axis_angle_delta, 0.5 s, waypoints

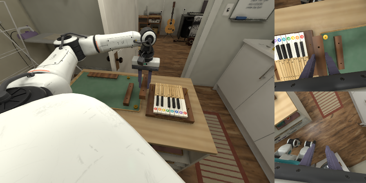R 310 -290 1075, 0 0 -100, -1 -100 0, 40. L 452 366 962, -1 0 -100, -62 79 0, 35. Base. Head 48 44. Camera 125 61 1348, 48 53 -70, 75 -67 0

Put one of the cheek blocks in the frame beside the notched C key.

right position: 0.0 0.0 0.0
left position: 3.1 -3.9 -1.9; rotation: 0.53 -0.50 -0.68 0.7; gripper: 2.6
base: 0.0 0.0 0.0
